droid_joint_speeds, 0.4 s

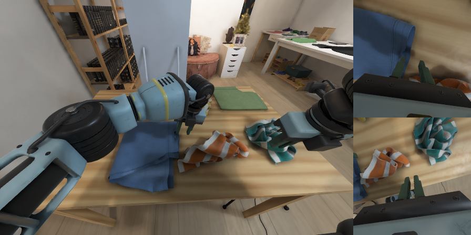R joints 148 75 -94 140 -85 93 72, 389 -309 440, 25 -3 -97, -13 -99 0, 11. L joints 121 -11 -89 55 -98 100 62, 555 -70 326, 2 20 -98, -7 -98 -20, 36. Torso joints 310. Base. Head -6 43. Camera 226 -8 716, 73 -7 -68, -10 -100 0

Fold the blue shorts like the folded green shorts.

[0.00, 0.00, 0.00, 0.00, 0.00, 0.00, 0.00, 0.90, 0.14, 0.14, 0.19, 0.17, 0.13, 0.04, 0.03, 0.68, 0.000, 0.000, 0.000, 0.000, 0.00, 0.00]
